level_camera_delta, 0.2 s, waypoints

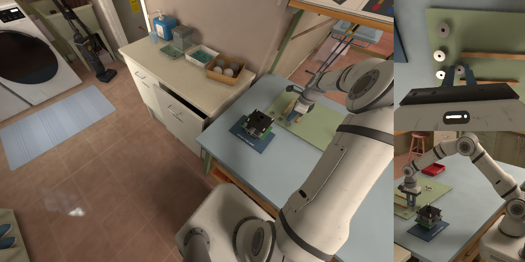R 496 597 461, 0 100 0, 58 1 81, 24. Base. Camera 626, 0 85 53, 100 0 0

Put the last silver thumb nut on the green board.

R499500500500500500515 B500500500
